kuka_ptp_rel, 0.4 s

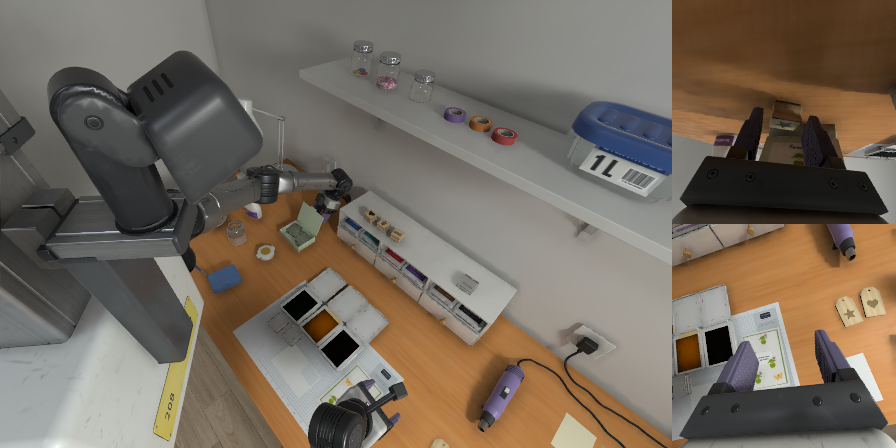R joints 30 29 -56 127 -164 79 39, 447 -47 163, 61 35 -71, 50 -87 0, 70. L joints 36 59 -41 43 -111 100 -8, 373 672 41, -46 -13 -88, 27 -96 0, 49. Torso joints 423. Base. Camera 295 -212 899, 12 69 -71, 99 -11 5

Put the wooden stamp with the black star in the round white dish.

L: PTP_REL {A1 -0.16, A2 -0.74, A3 -0.32, A4 -1.34, A5 -0.18, A6 -1.05, A7 -0.59}
